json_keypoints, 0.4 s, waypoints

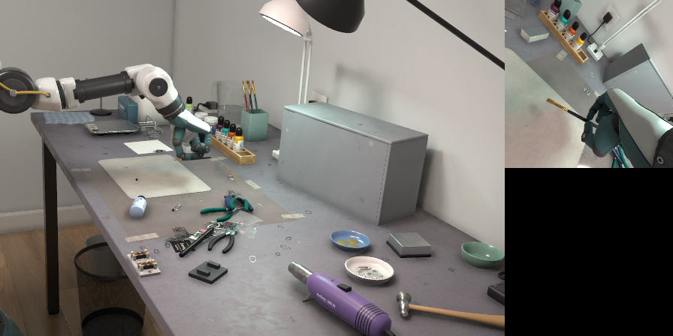R 654 -320 811, 1 -16 -99, 99 13 -1, 0, tips 17 36 106, 19 53 108, 6 43 71, -9 40 62, -22 39 57. Base. Camera 87 -1683 1313, 45 83 -33, 89 -45 8
{"arm": {"points": [653.3, -300.9, 929.3, 644.4, -320.9, 810.9, 664.2, -318.3, 810.6], "thumb": [17.2, 36.2, 106.2], "index": [18.9, 53.4, 107.6], "middle": [6.4, 43.4, 70.5], "ring": [-9.5, 40.4, 62.4], "little": [-21.5, 39.4, 56.6]}, "base": [0.0, 0.0, 0.000]}

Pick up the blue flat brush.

{"arm": {"points": [646.7, -372.1, 950.7, 638.3, -424.2, 842.5, 658.2, -423.1, 842.3], "thumb": [17.3, 36.8, 105.6], "index": [18.7, 52.4, 107.0], "middle": [6.3, 43.4, 70.4], "ring": [-9.5, 40.5, 62.3], "little": [-20.5, 40.1, 57.1]}}
